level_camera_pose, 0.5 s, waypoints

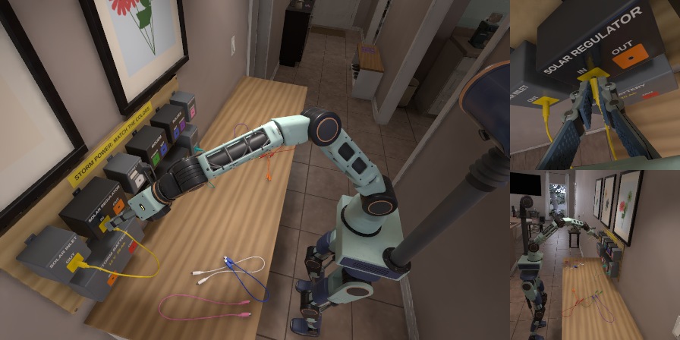R -343 618 380, -78 62 -10, 21 42 88, 10. Base. Camera 992, 5 71 70, 100 -7 0
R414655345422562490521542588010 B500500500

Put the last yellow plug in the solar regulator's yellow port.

R411654347427567486521542588000
